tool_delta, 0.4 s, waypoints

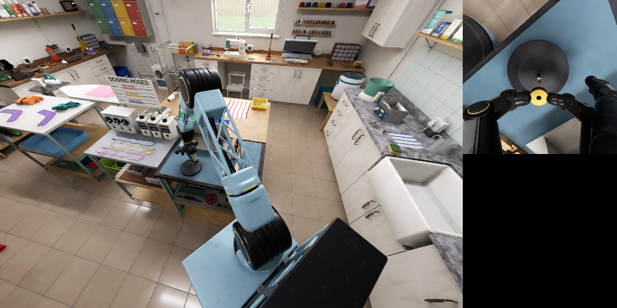R -288 853 742, -4 100 2, -61 -4 79, 26, tips 0 -27 157, 30 94 176, 0 22 159, -30 94 176. Base. Camera 947, 0 73 68, 100 0 0

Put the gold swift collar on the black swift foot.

R520500505500500500485t500506498i500500500m500488494r500500500
